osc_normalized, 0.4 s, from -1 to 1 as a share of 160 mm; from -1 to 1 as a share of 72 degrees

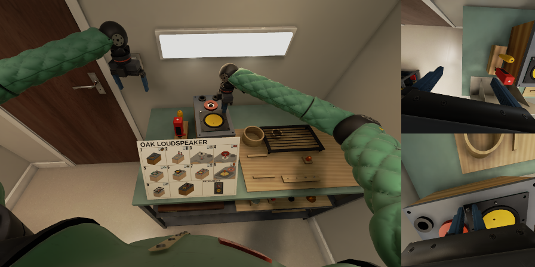R 798 -27 192, 0 0 -100, -97 -22 0, 19. L 705 392 355, 0 0 -100, 0 -100 0, 110. Base. Camera 141 14 780, 62 8 -78, 13 -99 0

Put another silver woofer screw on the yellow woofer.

[-0.127, -0.210, 0.122, -0.002, 0.001, -0.010, 0.66, 0.001, 0.005, -0.002, 0.000, 0.000, 0.000, -1.00, 0.000, -0.001, -0.001]
